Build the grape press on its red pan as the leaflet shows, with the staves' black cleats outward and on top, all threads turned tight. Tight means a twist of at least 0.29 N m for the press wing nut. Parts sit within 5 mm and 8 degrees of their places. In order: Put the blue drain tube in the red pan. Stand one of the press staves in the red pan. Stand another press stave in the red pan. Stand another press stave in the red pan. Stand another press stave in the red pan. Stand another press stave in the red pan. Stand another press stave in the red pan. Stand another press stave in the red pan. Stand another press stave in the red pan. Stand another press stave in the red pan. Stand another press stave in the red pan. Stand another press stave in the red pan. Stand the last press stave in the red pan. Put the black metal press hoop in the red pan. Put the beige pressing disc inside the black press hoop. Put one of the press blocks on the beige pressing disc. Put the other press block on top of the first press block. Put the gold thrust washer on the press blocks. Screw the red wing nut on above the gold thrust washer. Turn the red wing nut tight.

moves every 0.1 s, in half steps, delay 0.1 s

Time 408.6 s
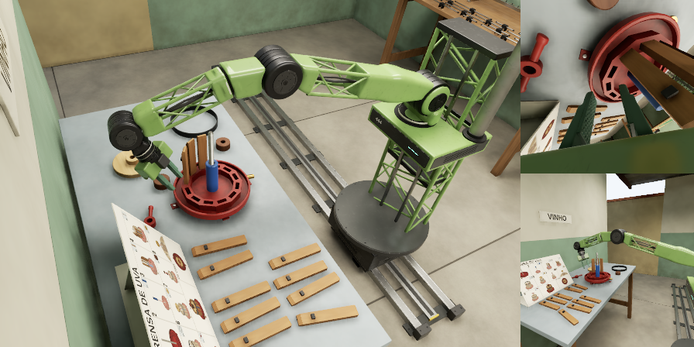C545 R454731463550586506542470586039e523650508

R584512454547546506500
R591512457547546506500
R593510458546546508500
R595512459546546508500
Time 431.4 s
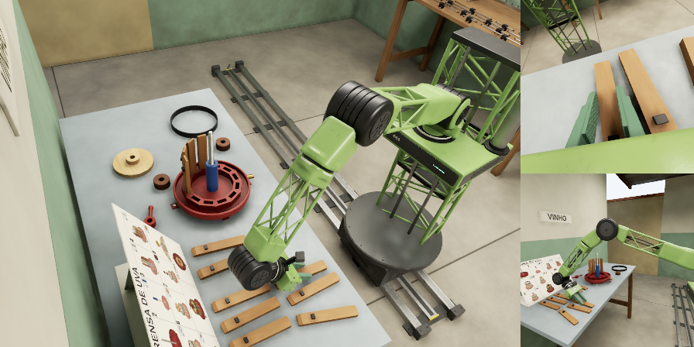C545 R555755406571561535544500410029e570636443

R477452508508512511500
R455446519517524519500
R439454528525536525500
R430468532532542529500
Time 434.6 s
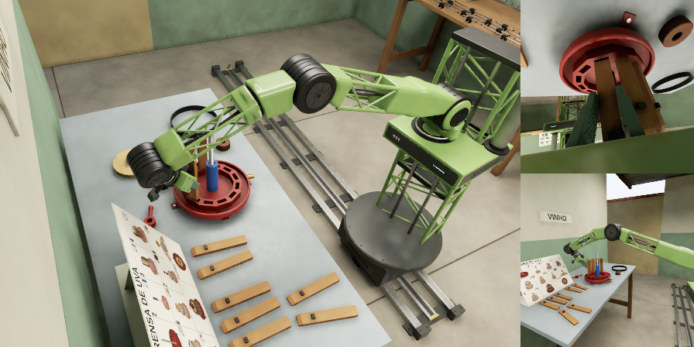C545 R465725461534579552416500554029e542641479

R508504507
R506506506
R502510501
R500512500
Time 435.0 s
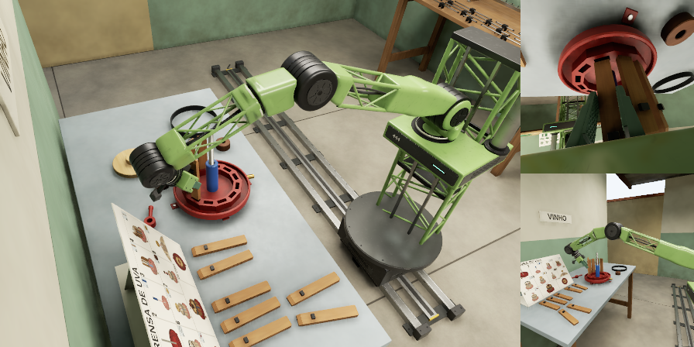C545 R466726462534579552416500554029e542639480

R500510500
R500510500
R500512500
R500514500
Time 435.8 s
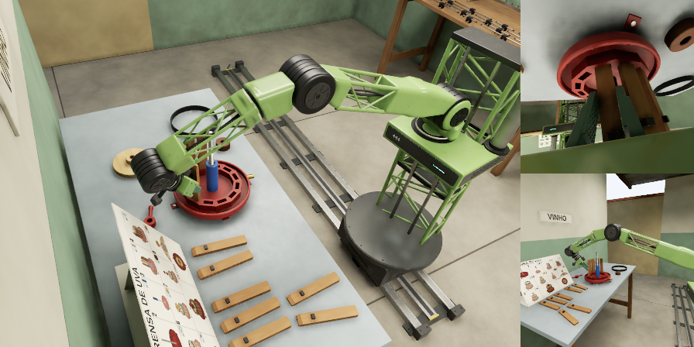C545 R466731462534579552416500554029e541641479

R500512500
R500510500
R500506500
hold
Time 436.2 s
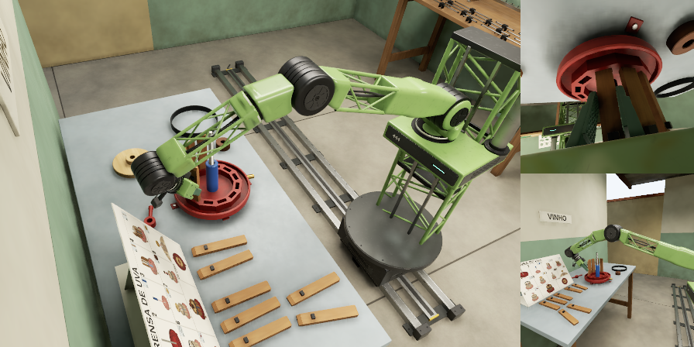C545 R466733462534579552416500554029e541643479

hold
R500500500
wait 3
R500500500500500500510
R500502500500500500506
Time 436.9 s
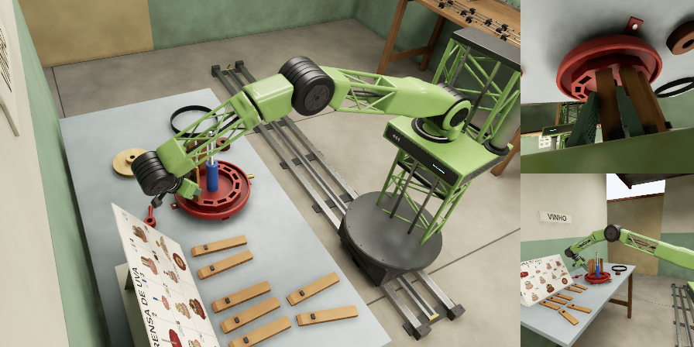C545 R466733462534579552416500554029e541643479

hold
R500502500
hold
hold
R498496499
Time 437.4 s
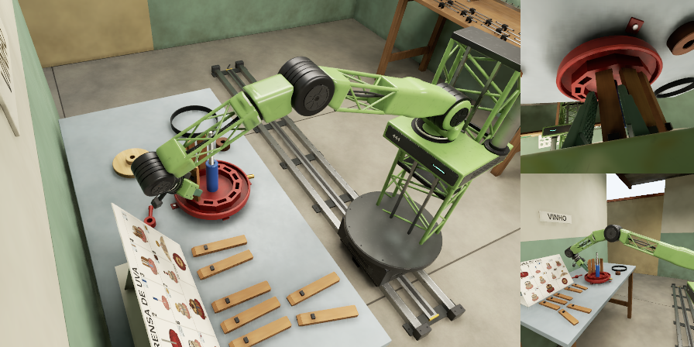C545 R466734462534579552416500554035e541643479

R495484493
R491474483
R486466464496494500500
R482464446489484499500
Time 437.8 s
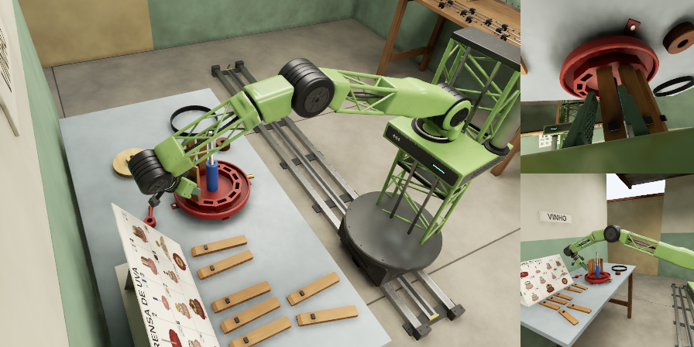C545 R464729460533579552416500554035e541644478

R503480429480468491500
R527502419473454483504
R542512416473448478500
R546516418472448475500
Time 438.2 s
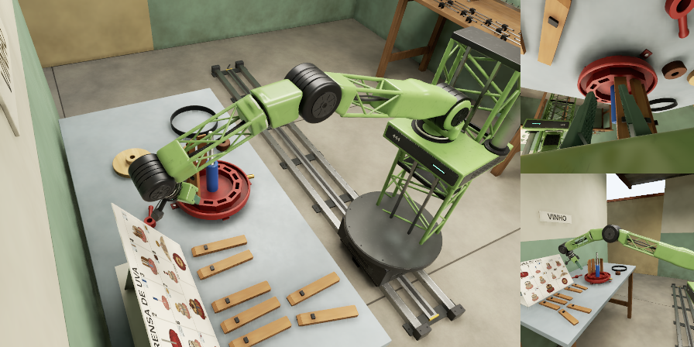C545 R467727444527584547405515528039e544643472

R547518416473446474500
R547516416473446474500
R550516415474448476500
R548516419474448476500
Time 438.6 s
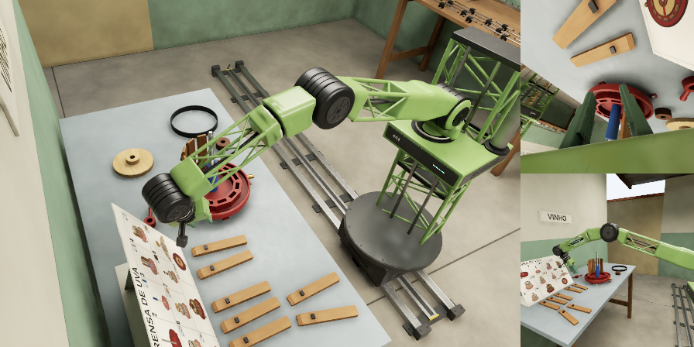C545 R477730425526587541408535484039e551641463

R550516418472448475500
R550518418472446475500
R552514419472446475500
R551516416472448475500
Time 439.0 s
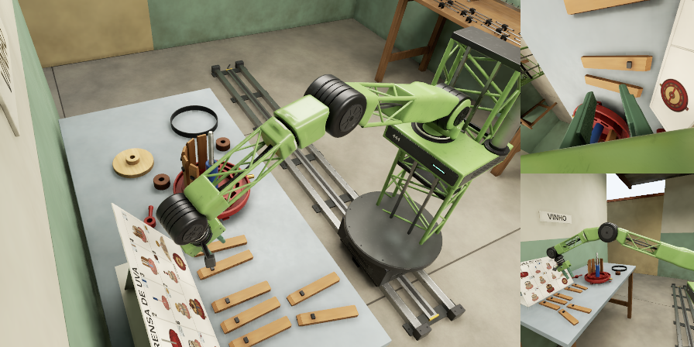C545 R488733408527590534430543442039e557641455

R550518418472448475500
R554516420472446475500
R554518420472446475500
R554518420474448476500
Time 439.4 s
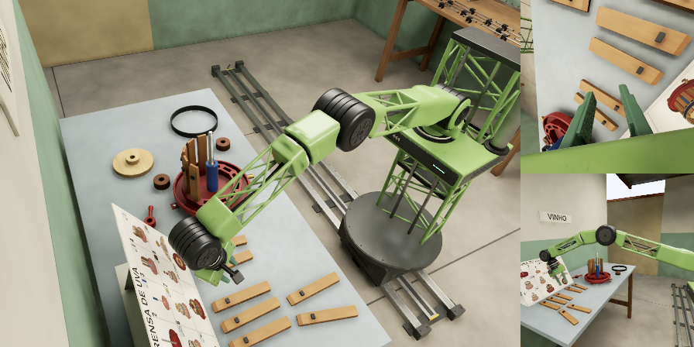C545 R500737390532591527468537413039e562645447

R554518420474448476500
R555516423472446477500
R555518423472446477500
R553518426474448476500
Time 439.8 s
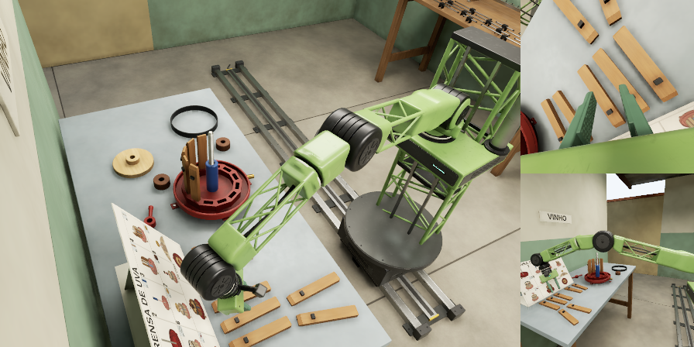C545 R512741373537590523512520403039e567653438

R550524439479456477500
R545526456482464479500
R533524477490478485500
R520522493498490492500
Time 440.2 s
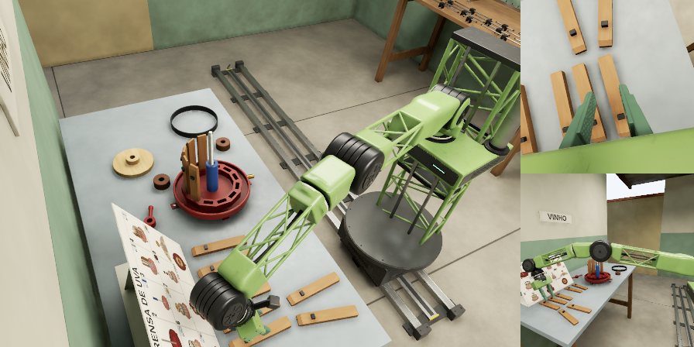C545 R522746360545587522543501410039e570666430

R508512502
hold
hold
hold
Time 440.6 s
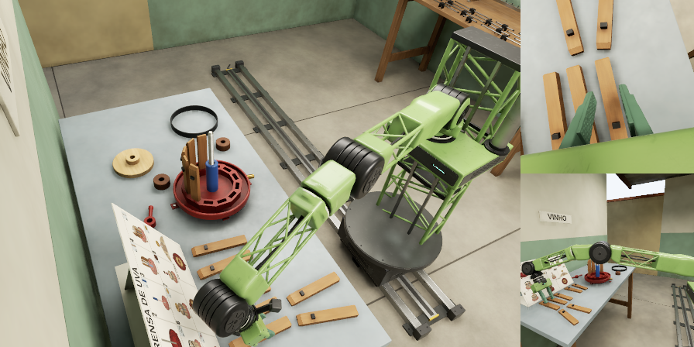C545 R524748360546586523545500411039e571668429

R503514502
R505526503
R506530501
R505528503
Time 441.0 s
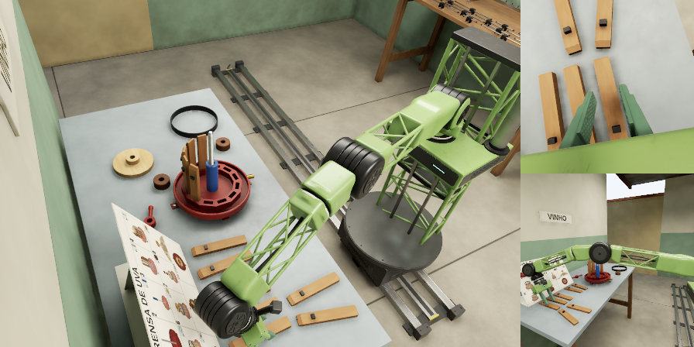C545 R524752361546586523545500411039e571668429

R505520503
R502514501
R500508500
R500504500500500500476
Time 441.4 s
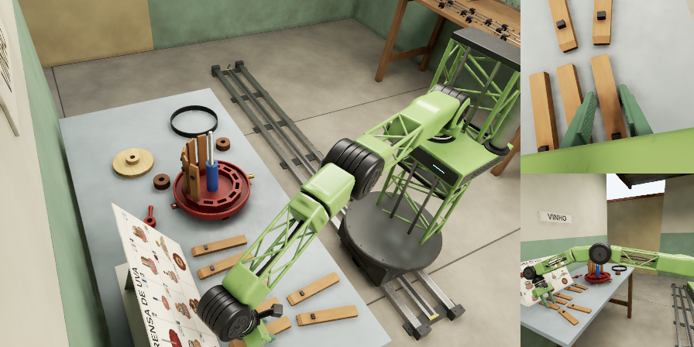C545 R525756361546586523545500411039e571669428

hold
hold
hold
hold
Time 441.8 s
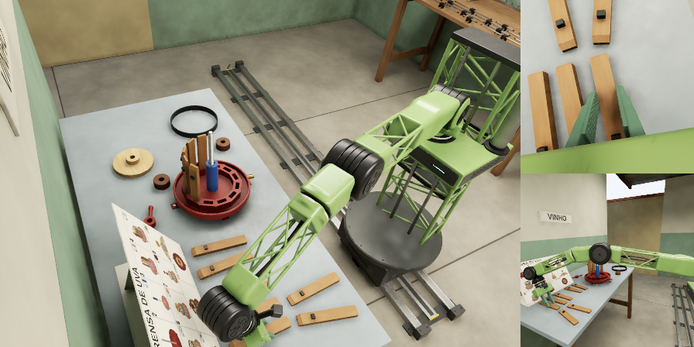C545 R525756361546586523545500411029e571669428

hold
R500498500
R500484500
R498466503502502501500
R485450519508510511500
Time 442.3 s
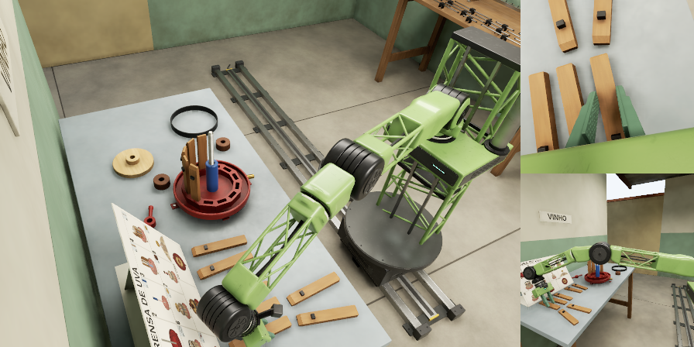C545 R525755361546586523545500411029e571668428

R469446535512522523500
R457452556519532531500
R451468571525538537500
R447478578526540540500
